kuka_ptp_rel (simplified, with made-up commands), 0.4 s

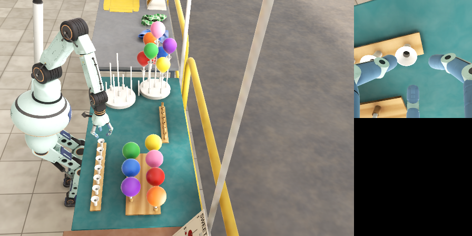R joints 49 23 129 19 23 -102, 218 -281 104, 0 1 -100, 81 59 1, 48, tips 0 -32 146, 28 16 146, -28 16 146. Torso joints 252. Base. Camera 143 -1703 1435, 26 72 -65, 96 -27 8

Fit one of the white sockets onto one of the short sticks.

PTP_REL {A1 1.61, A2 1.61, A3 -0.72, A4 1.43, A5 -0.86, A6 -1.44}
GRIP(48.4)
